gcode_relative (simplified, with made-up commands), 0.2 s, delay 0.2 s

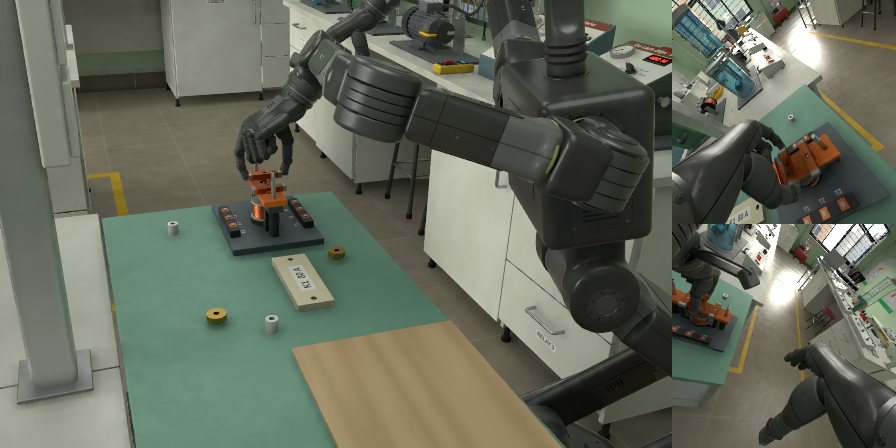R 415 -287 219, 0 0 -100, 100 0 0, 96, tips 15 -12 123, 21 106 124, 4 106 125, -13 107 122, -28 104 102. L 552 -37 111, 0 0 -100, -94 -33 0, 36, tips 15 -12 124, 15 -81 125, 7 -45 63, -10 -43 56, -22 -42 51. Base. Camera 436 1139 556, -1 -91 -42, -100 0 2

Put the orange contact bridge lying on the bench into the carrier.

T2 G91 G1 X-0.2 Y0.0 Z-4.8 A0.0 B0.0 C0.0 S20.8
